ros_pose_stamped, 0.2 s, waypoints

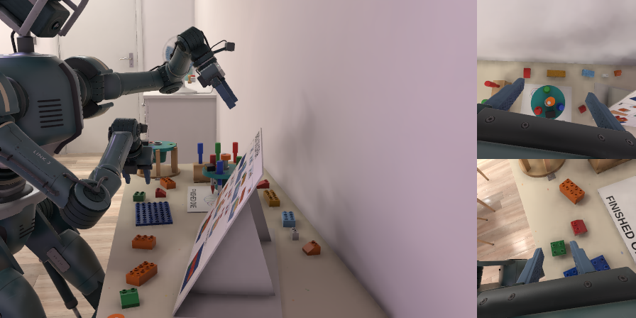R 209 211 70, -14 57 -81, 97 24 0, 48. L 465 315 299, 56 12 -82, 21 -98 0, 110. Base. Camera 831 -1033 473, -24 94 -24, 97 25 2
right_pose: {position: {x: 0.2093, y: 0.2108, z: 0.0698}, orientation: {x: -0.588, y: -0.749, z: -0.188, w: 0.242}}
right_gripper: {position: 0.0480}
left_pose: {position: {x: 0.4653, y: 0.3151, z: 0.2985}, orientation: {x: -0.948, y: -0.100, z: -0.299, w: 0.031}}
left_gripper: {position: 0.1100}
base: {forward: 0.0000, left: 0.0000, turn_left: 0.000}

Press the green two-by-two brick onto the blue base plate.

right_pose: {position: {x: 0.2093, y: 0.2108, z: 0.0498}, orientation: {x: -0.588, y: -0.749, z: -0.188, w: 0.242}}
left_pose: {position: {x: 0.4653, y: 0.3150, z: 0.2985}, orientation: {x: -0.948, y: -0.102, z: -0.300, w: 0.028}}
base: {forward: -0.0006, left: -0.0002, turn_left: 0.000}
